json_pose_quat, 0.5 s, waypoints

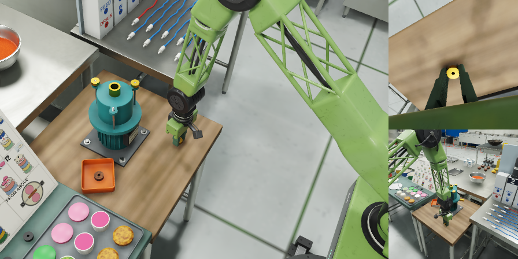R 733 -100 2, 0 0 -100, 15 99 0, 23. Base. Camera 417 723 1190, 19 -59 -78, -88 -45 12
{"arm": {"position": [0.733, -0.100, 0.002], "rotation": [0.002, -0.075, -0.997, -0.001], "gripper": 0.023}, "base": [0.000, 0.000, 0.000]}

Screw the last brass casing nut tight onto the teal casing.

{"arm": {"position": [0.742, -0.089, 0.117], "rotation": [0.001, 0.213, -0.977, 0.000], "gripper": 0.000}}
